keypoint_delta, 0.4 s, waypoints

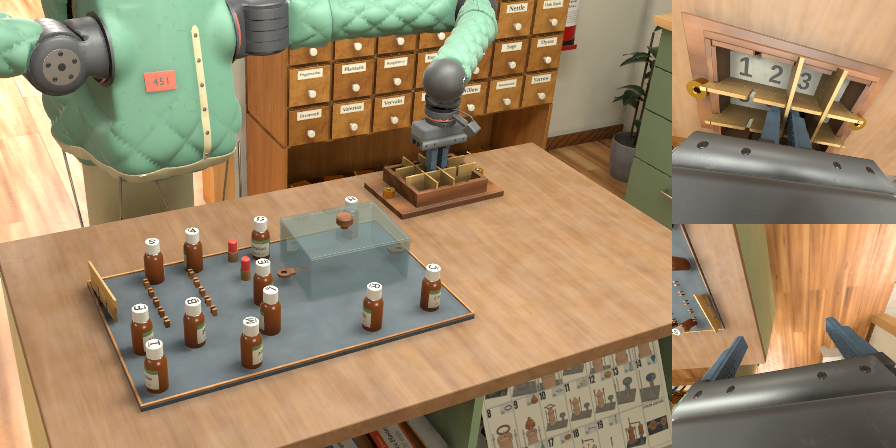R -577 577 1054, 0 100 0, -83 0 -56, 110. L 239 817 1653, 0 100 0, -88 0 -47, 11. Base. Camera 861, 2 50 87, 100 -4 0

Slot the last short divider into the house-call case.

R500500500500500500500500500 L500495500496499498505499502
